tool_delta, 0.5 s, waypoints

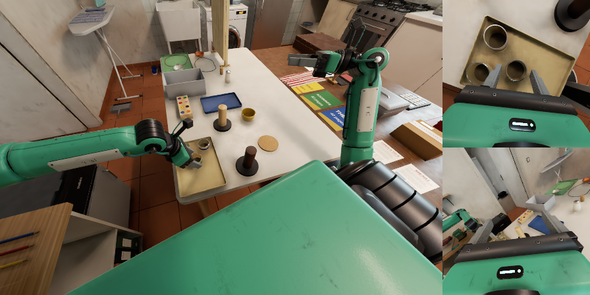R 234 216 527, -95 7 32, 32 26 91, 110. L -104 481 307, 39 89 24, 51 1 -86, 64. Camera 1318, 0 80 60, 100 0 0

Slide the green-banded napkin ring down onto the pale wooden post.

R500500500500500500500 L499500503500500499472
